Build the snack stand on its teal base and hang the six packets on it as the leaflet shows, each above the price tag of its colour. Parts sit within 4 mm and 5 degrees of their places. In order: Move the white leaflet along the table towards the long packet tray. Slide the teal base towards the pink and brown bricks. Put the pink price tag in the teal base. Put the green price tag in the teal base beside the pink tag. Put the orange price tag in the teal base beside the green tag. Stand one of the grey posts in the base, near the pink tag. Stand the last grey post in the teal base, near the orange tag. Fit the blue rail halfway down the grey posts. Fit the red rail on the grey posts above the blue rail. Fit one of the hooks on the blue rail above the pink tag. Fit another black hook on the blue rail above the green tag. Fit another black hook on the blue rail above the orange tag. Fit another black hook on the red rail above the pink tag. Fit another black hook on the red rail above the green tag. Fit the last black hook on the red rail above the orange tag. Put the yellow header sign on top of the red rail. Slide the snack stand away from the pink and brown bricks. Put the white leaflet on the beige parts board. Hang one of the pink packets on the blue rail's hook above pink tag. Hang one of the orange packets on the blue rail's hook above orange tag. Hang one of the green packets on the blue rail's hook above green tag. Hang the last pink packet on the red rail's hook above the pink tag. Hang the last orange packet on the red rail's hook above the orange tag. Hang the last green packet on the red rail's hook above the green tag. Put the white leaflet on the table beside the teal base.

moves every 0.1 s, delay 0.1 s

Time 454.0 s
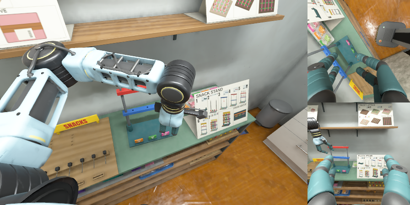C546 R616568261462505592592500538112t519434631i519566631m481566631r481434631e597524161 L517591310504598519477519405042t518502628i519444631m481444631r481501627e441540319 E520546

E551507
L499500500 E579511
E593513
E586512
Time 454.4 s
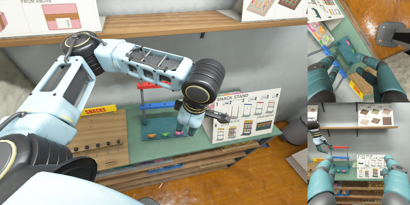C548 R621568236484505598599500516112t519434631i519566631m481566631r481434631e579523142 L535591305508598517456519412042t518502628i519444631m481444631r481501627e463539331 E533548

E560509
hold
hold
hold
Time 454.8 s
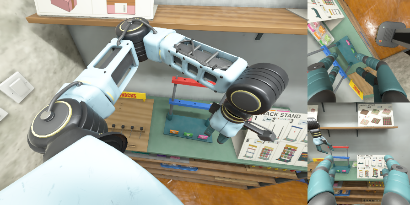C550 R619567206509505599600500491112t519434631i519566631m481566631r481434631e555522126 L554590295512598515435519426042t518502628i519444631m481444631r481501627e491538339 E548550

hold
hold
hold
L495507504502505503500
L492516508504511506500
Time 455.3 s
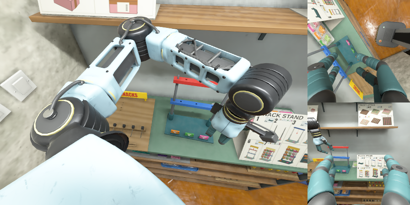C550 R619567205510505599600500490112t519434631i519566631m481566631r481434631e554522126 L554590295512598515434519427042t518502628i519444631m481444631r481501627e491538339 E548550

L488527513507519509500
L484534517510525512500
L482539519511528514500
L481541520511529515500
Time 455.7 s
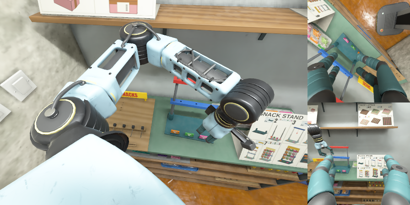C550 R619567206510505599600500490112t519434631i519566631m481566631r481434631e554522126 L550600300505597522416516447042t518502628i519444631m481444631r481501627e491541339 E548550

L481542520511530515500
L481542521512530515500e501508501
L480541520512530515500e504507499
L480540520511530515500e505506498
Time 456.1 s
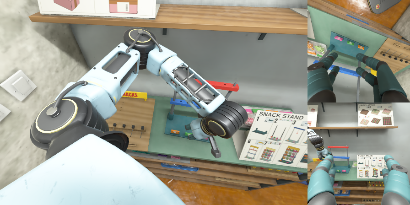C550 R619567205510505599600500490112t519434631i519566631m481566631r481434631e554522126 L544615308497593535401503484042t518502628i519444631m481444631r481501627e491545340 E548550

L480538518510529516500e506508498
L479536518510529517500
L479533516509528519500
L478530514508527520500
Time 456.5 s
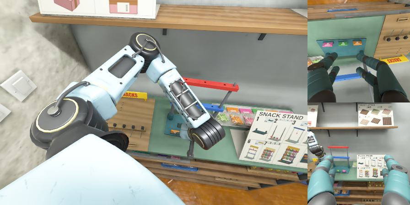C550 R619567205510505599600500490112t519434631i519566631m481566631r481434631e554522126 L537630315493587549404482520042t518502628i519444631m481444631r481501627e493548339 E548550

L478526513506526521500
L478523512506526522500
L477522511506526523500
L477521510506525524500e511511494
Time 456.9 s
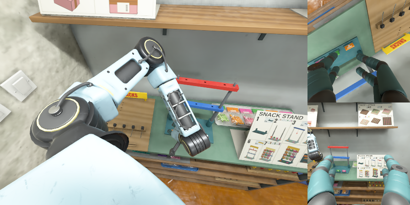C550 R619567205510505599600500490112t519434631i519566631m481566631r481434631e554522126 L529639320489580559424455547042t518502628i519444631m481444631r481501627e497551338 E548550

L477521510506525524500e508515495
L477520510506525524500e507516495
L476521510505525524500e504520495
L476520510505524524500e502520496
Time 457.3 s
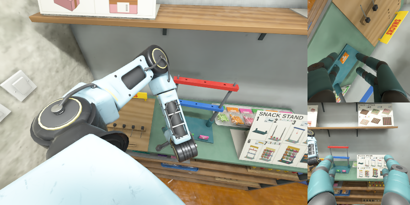C550 R619567205510505599600500490112t519434631i519566631m481566631r481434631e554522126 L521647324486571569460433562042t518502628i519444631m481444631r481501627e500556336 E548550

L476520510505524525500e498523497
L477518509505524525500e495523498
L477516508505524525500e494522498
L476513506505523525500e492522498
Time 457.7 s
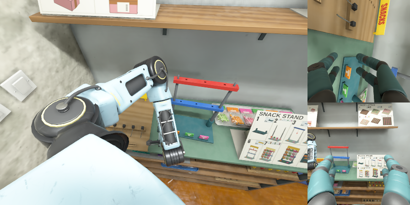C550 R619567205510505599600500490112t519434631i519566631m481566631r481434631e554522126 L513654327487563577503423563042t518502628i519444631m481444631r481501627e500564334 E548550

L476510504505523526500e491521498
L476508504505522527500e486521500
L476506503505522527500e481522501
L477505503505521527500e477521502
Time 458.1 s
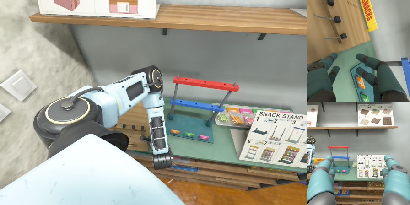C550 R619567205510505599600500490112t519434631i519566631m481566631r481434631e554522126 L505657329491554584545427552042t518502628i519444631m481444631r481501627e496571334 E548550

L477505502505521527500e475521501
L476505502505521528500e473519501
L476504502505521528500e472517501
L476504502505521528500e470515501
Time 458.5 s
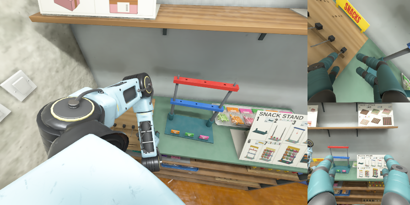C550 R619567206510505599600500490112t519434631i519566631m481566631r481434631e555522126 L497659330496547588579447531042t518502628i519444631m481444631r481501627e488579334 E548550

L476504502505521527500e468513501
L477505502505521527500e467511500
L477506504505521527500e467508500
L479509506504520525500e469505500
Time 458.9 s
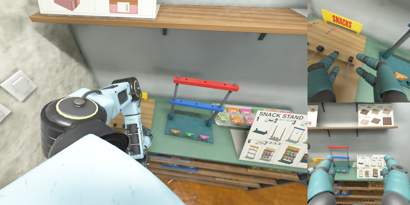C550 R619567206510505599600500490112t519434631i519566631m481566631r481434631e555522126 L489660331504542591597478506042t518502628i519444631m481444631r481501627e476584334 E548550

L485515512503514518500e475505499
L493519515502508510500e482505498
L498515512e490504498
L499507506
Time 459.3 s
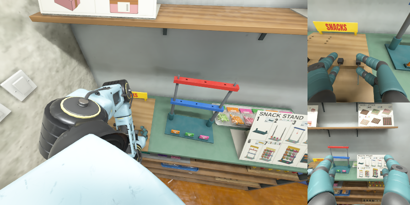C550 R619567206510505599600500490112t519434631i519566631m481566631r481434631e555522126 L485666335510540591599499489042t518502628i519444631m481444631r481501627e467586334 E548550

hold
hold
hold
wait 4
L501501500
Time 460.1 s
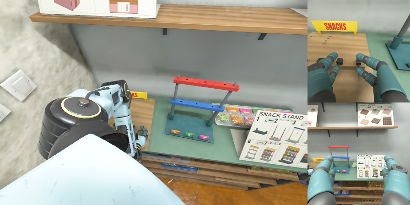C550 R619567206510505599600500490112t519434631i519566631m481566631r481434631e555522126 L485667336511540591599499489042t518502628i519444631m481444631r481501627e466586334 E548550

hold
hold
hold
Lt500508503i500499501m500507500r500510504
Lt500517503i500493499m500517502r500512503
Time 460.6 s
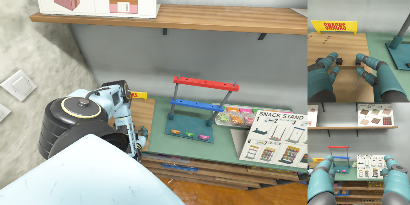C550 R619567206510505599600500490112t519434631i519566631m481566631r481434631e555522126 L485667336511540591599499489042t518502628i519444631m481444631r481501627e466587333 E548550

Lt500522505m500517502
Lt500529506i500492499m500517501r500511502
Lt500530503i500493499m500517500r500511502
Lt500530500i500494499m500517499
